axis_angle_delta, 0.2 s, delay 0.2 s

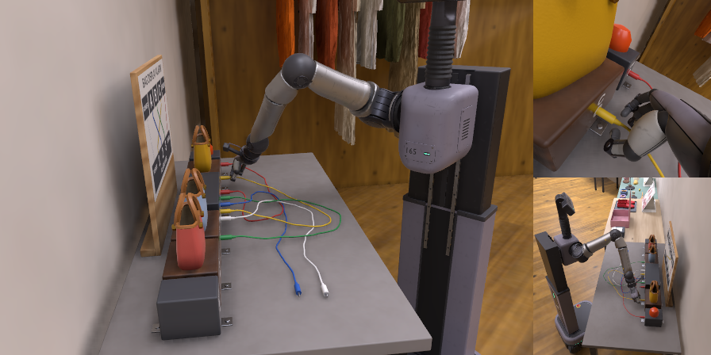R 289 -581 34, 34 -30 -89, -65 -76 0, 13, tips 14 21 91, 14 57 91, 5 37 62, -8 34 56. Base. Camera 1209 509 562, -66 -66 -35, -70 72 -4

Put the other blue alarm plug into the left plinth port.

position: -0.7 1.0 2.9; rotation: 0.00 -0.03 1.00 13.5; thumb: 0.0 0.0 0.0; index: 0.0 0.0 0.0; middle: 0.0 -0.1 0.0; ring: 0.0 0.0 0.0
base: 0.0 0.0 0.0
